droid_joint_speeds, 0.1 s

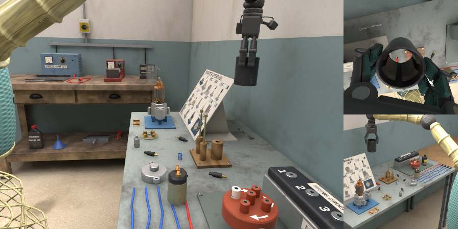R joints 132 25 18 49 -31 -86 49, 928 -486 342, 0 0 -100, -80 -61 0, 79. Torso joints 565. Base. Camera 243 -1064 392, 52 81 -29, 85 -53 3

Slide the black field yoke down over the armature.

[0.37, -0.05, -0.02, 0.65, -0.01, 0.19, 0.14, 0.39, 0.001, 0.000, 0.000, 0.00]
